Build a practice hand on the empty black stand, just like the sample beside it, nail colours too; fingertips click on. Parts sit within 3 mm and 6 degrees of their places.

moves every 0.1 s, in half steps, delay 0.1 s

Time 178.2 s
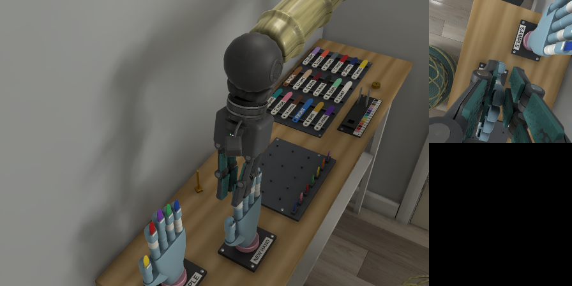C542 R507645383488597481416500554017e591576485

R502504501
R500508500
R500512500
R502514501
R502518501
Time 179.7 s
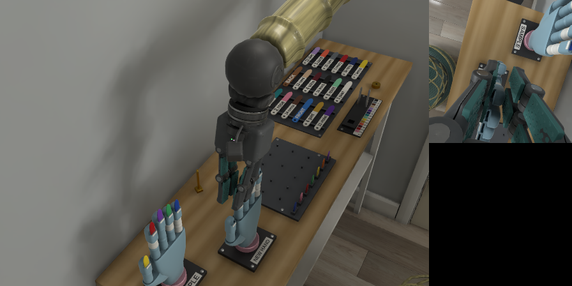C542 R507648383488597481416500554017e591577486

hold
hold
hold
R500498500500500500510
R500498500500500500509
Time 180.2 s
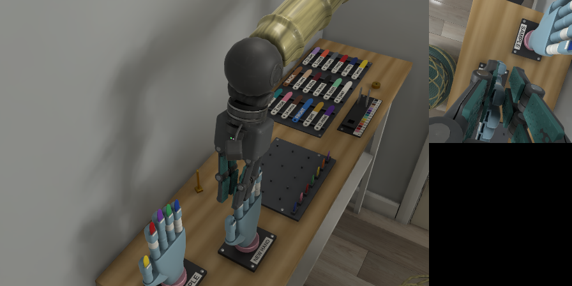C542 R507647383488597481416500554017e591577486

hold
hold
R501500498
R501486498
R502468501e506494502
R512450513e518486515
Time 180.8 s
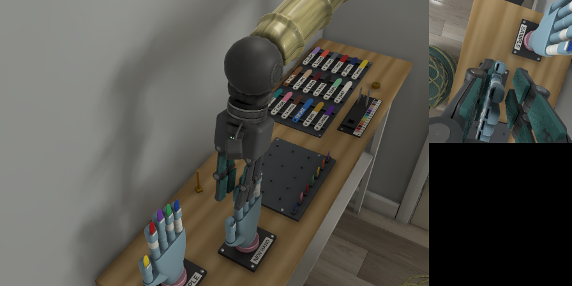C542 R507646383488597481416500554026e591576485

R526448528e530480528
R546470550e545482548
R562498565e557494567
R568520571e560504575
R568532571e558510574
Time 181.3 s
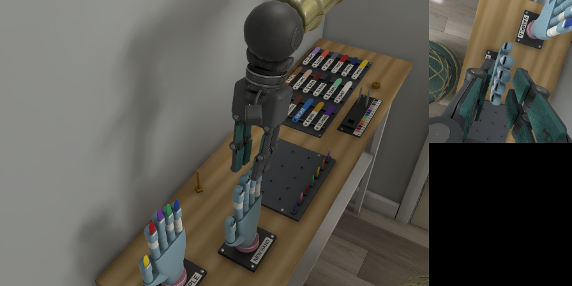C542 R516637393487597481416499554026e601572496

R565542568e556516569
R560552564e552522563
R556562558e547526557
R552566557e544528554
R551568554e545530552
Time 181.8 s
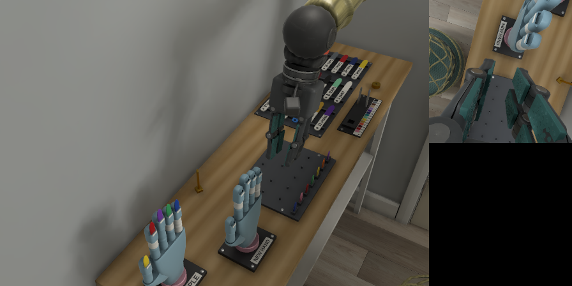C542 R533649411487597481416499554026e616577514

R551570554e545532548
R553572553e545534546
R553570553e548532545
R551568552e548536545
R548564551
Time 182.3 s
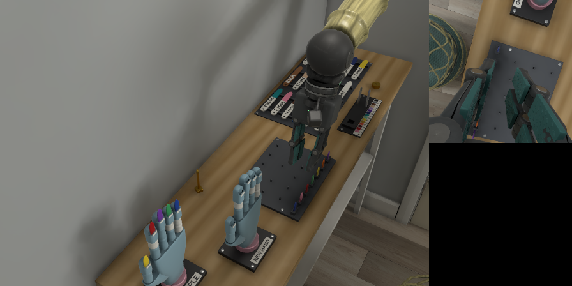C542 R547669426487597481416500554026e628586528

R538552541
R526536528
R512518513
hold
hold
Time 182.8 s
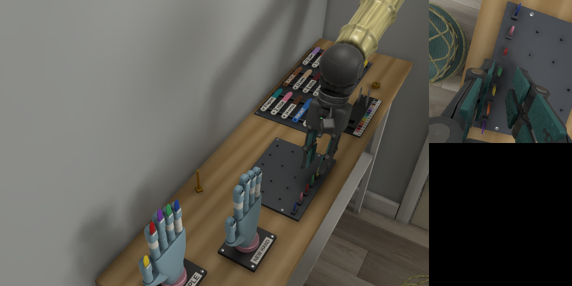C542 R555681436488597481416500554026e637592535

hold
hold
R501512498500500500486e497512503
R503522499e494518504
R503526499
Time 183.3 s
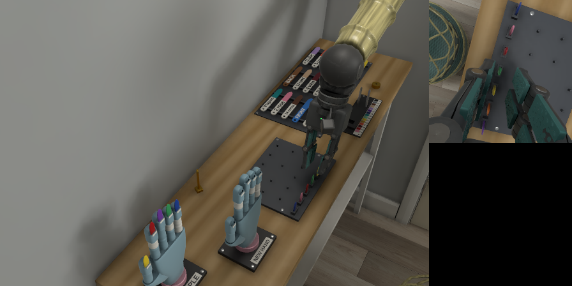C542 R555681435488597481416500554022e637593535

R501522498
R501514498
hold
hold
R500500500
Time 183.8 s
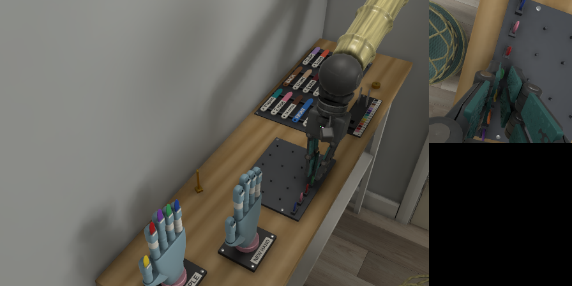C542 R556686435488597481416500554012e636595536

R500500500500500500488
hold
hold
hold
R500496500
R500476500
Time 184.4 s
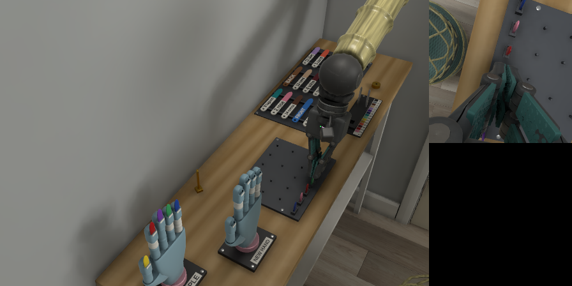C542 R556686435488597481416500554001e636595536

R498452495e508478494
R482436479e489472483
R465432462e467466469
R451432446e451462459
R448434439e445466453
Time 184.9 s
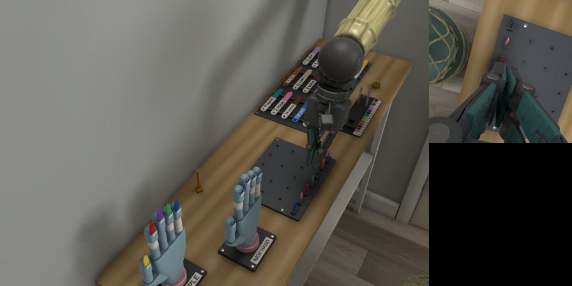C542 R552673431488597481416500554001e634588532

R446432438e445466451
R445432440e446468449
R443432439e449468448
R446432438e450470444
R446434436e451474442
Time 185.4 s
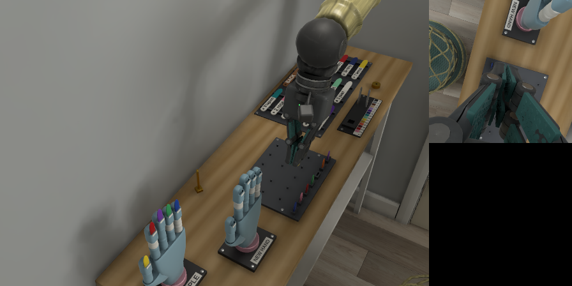C542 R538655415488598481416500554001e619579518

R444436437e451474440
R441440434e448476437
R441444432e450478433
R439446432e449480429
R438452431e450486427
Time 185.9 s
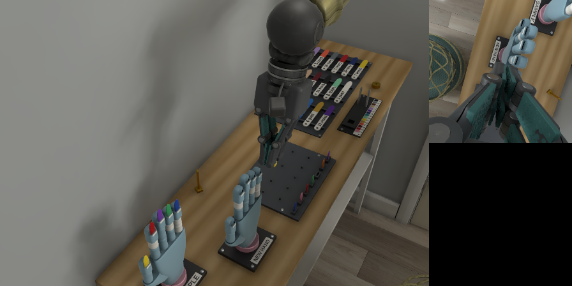C542 R522638397488598481416500554001e605572501

R435472428e445494423
R435496426e443506422
R444522436e449516435
R460546452e459524455
R479556476e473524480
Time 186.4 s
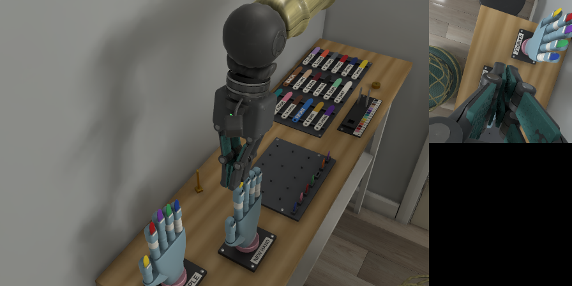C542 R506633378489598482416500554001e591572480

R492558493e485522499
R499554502e492520506
R501544503e492518504
R502526501
hold
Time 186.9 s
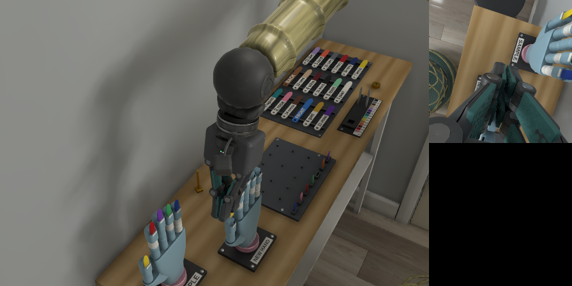C542 R503647375488597481416500554001e586578478

R502500501
hold
hold
R503504499
R506508500
R504510499
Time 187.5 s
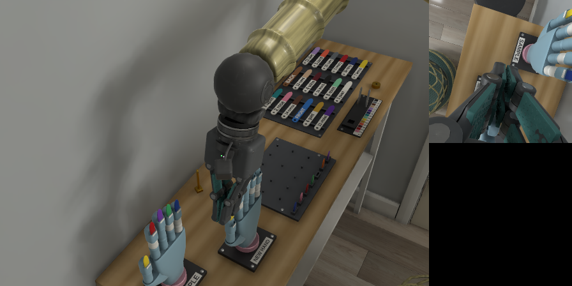C542 R503649375488597481416500554001e586578478

R500510500
R498512499
R500512500
R500510500
R500510500
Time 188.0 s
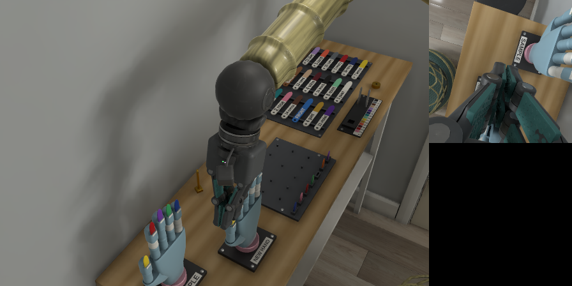C542 R503652375488597481416500554001e586579478

R500510500
R500510500
R500510500
R500508500
hold
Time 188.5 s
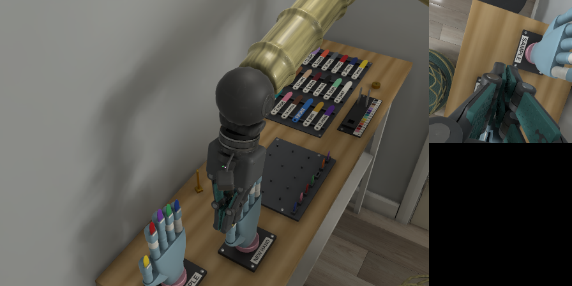C542 R503655375488597481416500554001e585580478

R500500500
hold
hold
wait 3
R502500501500500500510
R502500501500500500507
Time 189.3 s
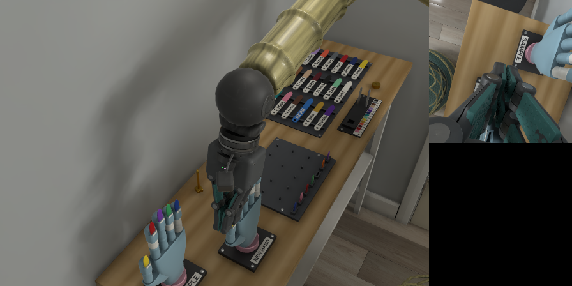C542 R503655375488597481416500554001e585580478

hold
hold
R500492500
R500478500
R500454500
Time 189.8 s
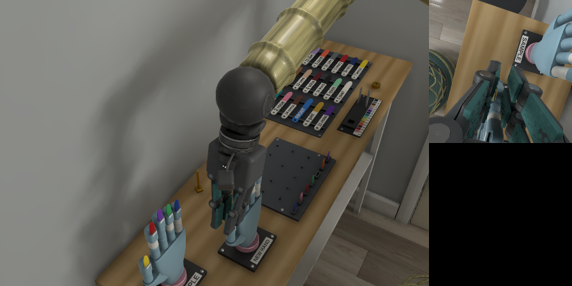C542 R503654375488597481416500554013e585579478

R502426501e515472499
R516418514497500501500e527472520
R544438543494500504500e549478560
R568468567490500505500e567490592
R577494576487500506500e576504608
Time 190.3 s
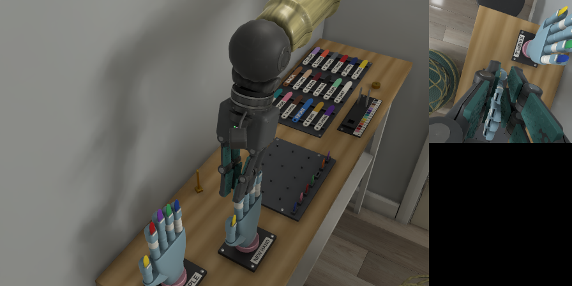C542 R509637381485597479416499554013e592573484

R576518574487500506500e575518605
R573538569489500507500e572528600
R567556562492500506500e564538589
R557574554492498504500e550544573
R544588543493498502500e537548558
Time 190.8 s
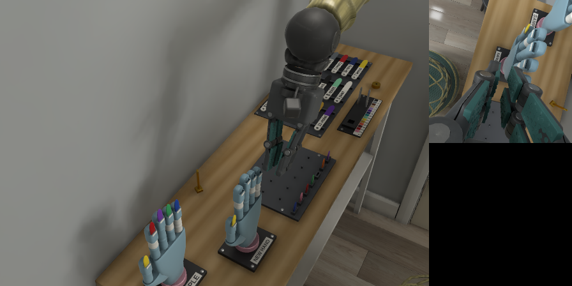C542 R529646399479593469416499554013e612577511

R535598532495500502500e524550547
R530602528495500502500e515550535
R529602527e514550533
R525592524497500501500e511548527
R519570517497500501500e509536522
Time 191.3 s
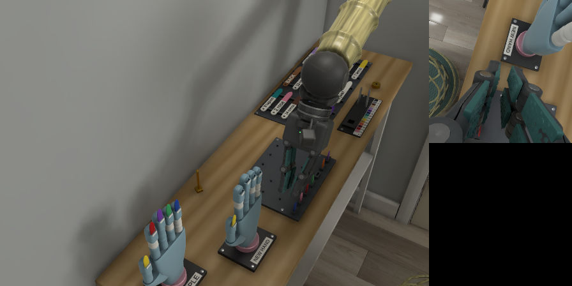C542 R538673408477591464416500554013e618591523

R513544511e504522512
R507518505500500500500
hold
hold
R498500499
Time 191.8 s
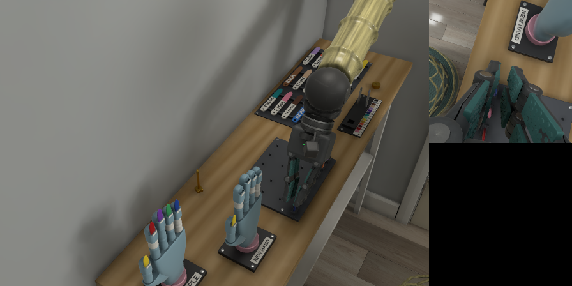C542 R540680410477590463416500554013e620596527

hold
hold
hold
R498500499
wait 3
R500512500
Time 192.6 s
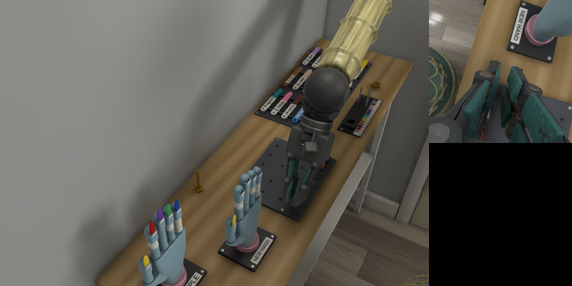C542 R540681410477590463416500554013e620596527

R502526501
R502530501
R500524500e494514500
R500514500e496514501
hold
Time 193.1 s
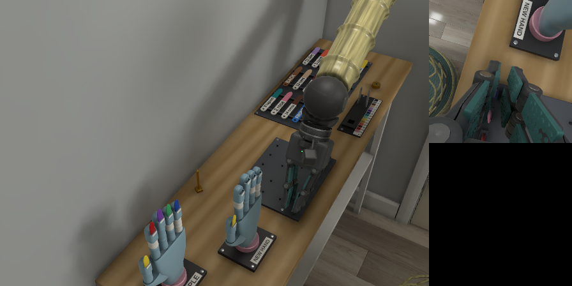C542 R540686411477590463416500554013e618599527

hold
R501500498
hold
hold
R500500500500500500487
hold
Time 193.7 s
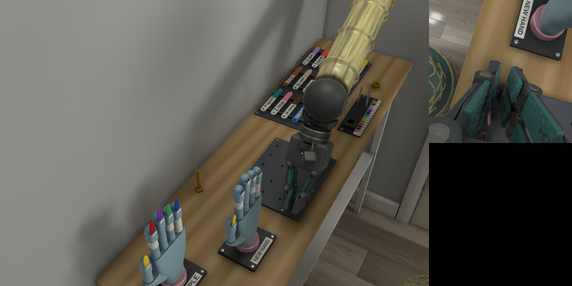C542 R540687410477590463416500554013e618600527

hold
hold
R500486500
R500462500
R495438496e511470498
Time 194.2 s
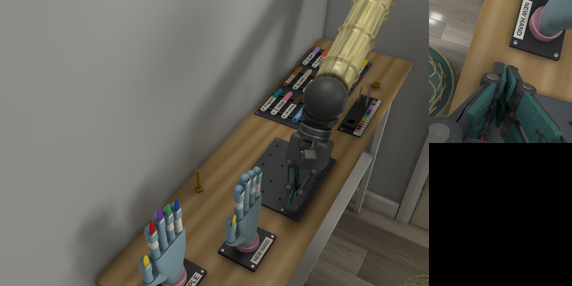C542 R540685411477590463416500554002e619599527

R486422491e505468491
R477414487e500466487
R474408484e498462482
R473406482e495462479
R473406482e493464478
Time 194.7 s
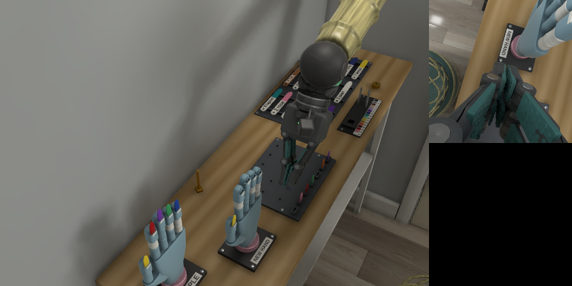C542 R535662408477590463416500554002e620590524

R465408479e488466474
R456416474e477470469
R446424468e465474460
R437432463e459478454
R446456466e462488459
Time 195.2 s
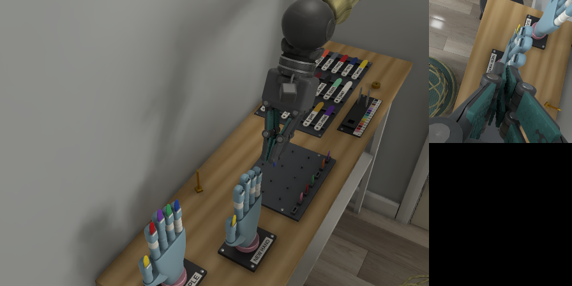C542 R523639401477590463416501554002e615581516

R465490479e473498475
R483508490e484504490
R493508495
R498502499
hold
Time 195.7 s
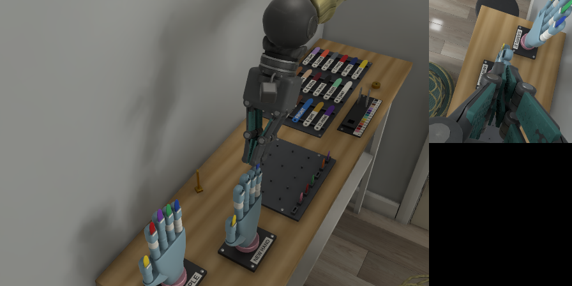C542 R516637396477590463416500554002e608580509

hold
hold
hold
R502500501
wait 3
R501500498
R503502497
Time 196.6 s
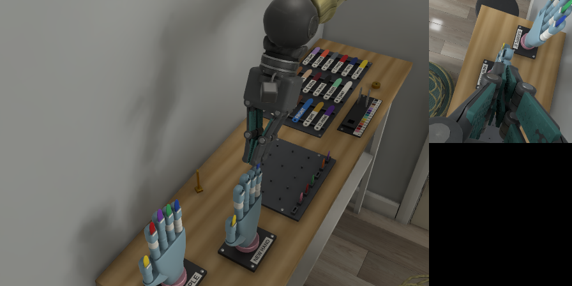C542 R517637396477590463416500554002e608580509

R506506496
R505510498
R502510501
R500510500
R498510499
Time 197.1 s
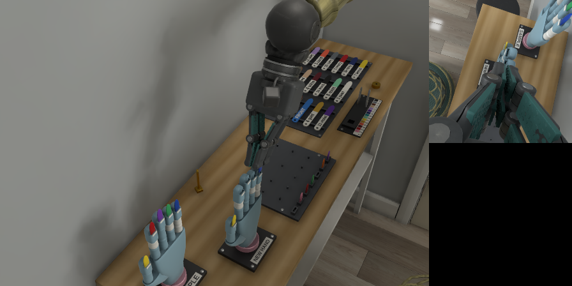C542 R518639396477590463416500554002e608580510

R498512499
R500512500
R500510500
R500510500
R500512500
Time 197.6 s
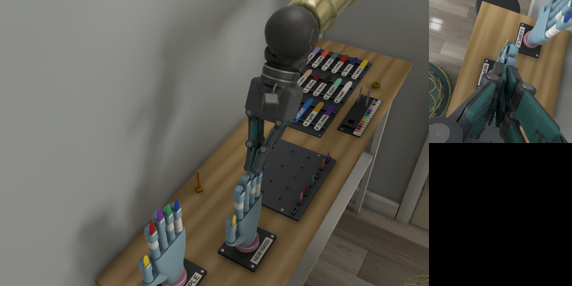C542 R517642396477590463416500554002e608581510

hold
R500500500
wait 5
R501500498500500500510
R501500498500500500507
hold
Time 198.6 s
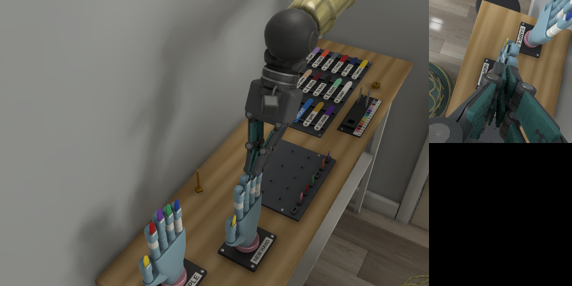C542 R517643396477590463416500554004e608581510

hold
hold
R500488500
R502474501
R516474514
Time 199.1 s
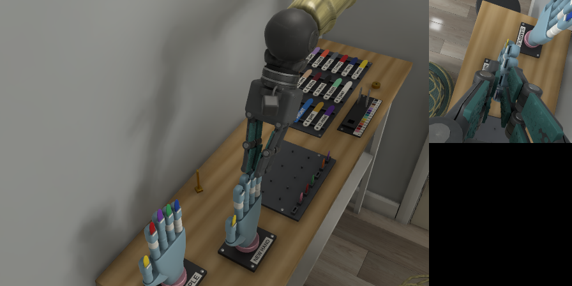C542 R517642396477590463416500554013e608580509

R535488534e537498532
R550514550e550512550
R556540556e554520556
R555558554500500500500e553526553
R553568549e548530549
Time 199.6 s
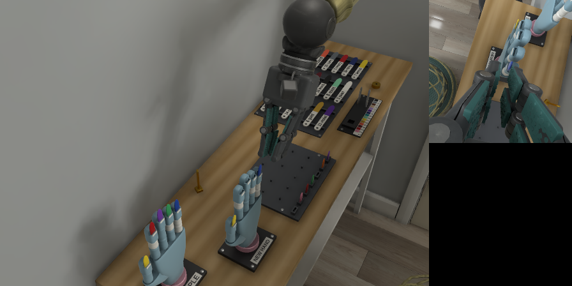C542 R527643406476590463416500554013e618581519

R551574548e545534546
R551574548e544536543
R550574545e545536541
R550574545e545536540
R549574547e547536536
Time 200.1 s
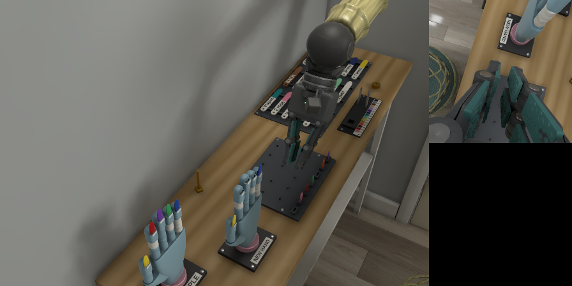C542 R541662419476590463416500554013e631590531

R548570545e545536533
R540558538e539532527
R529544527e527524518
R516526514
R504508506
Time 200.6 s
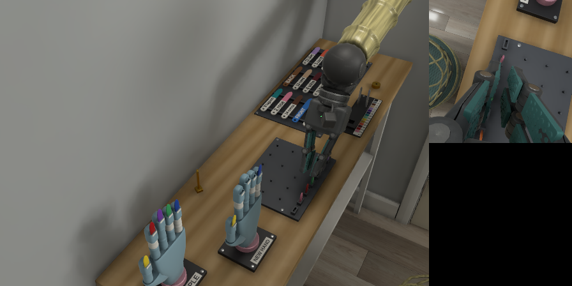C542 R552679430476590463416500554013e642599540

hold
hold
hold
R499512497
R499526497
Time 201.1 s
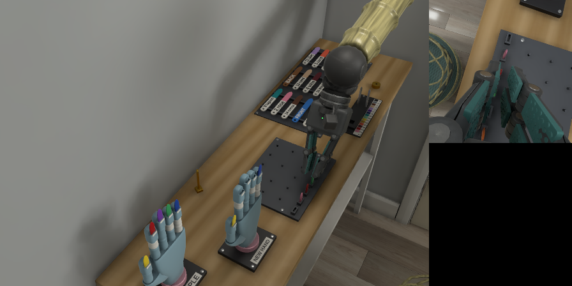C542 R553681431477590463416500554013e643600540

R498530499
R500524500e495516502
R502514501
hold
R500500500
